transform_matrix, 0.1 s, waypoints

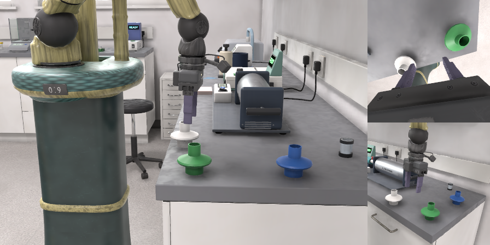R 166 373 995, 0 -4 -100, 100 -10 0, 68. Camera 1230 430 1258, -96 -7 -26, -7 100 -1
matrix: 0.095 0.995 -0.003 0.166 0.995 -0.095 -0.038 0.373 -0.038 0.001 -0.999 0.995; gripper: 0.068

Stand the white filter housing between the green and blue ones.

matrix: 0.095 0.995 -0.005 0.083 0.995 -0.095 -0.042 0.358 -0.042 -0.001 -0.999 0.991
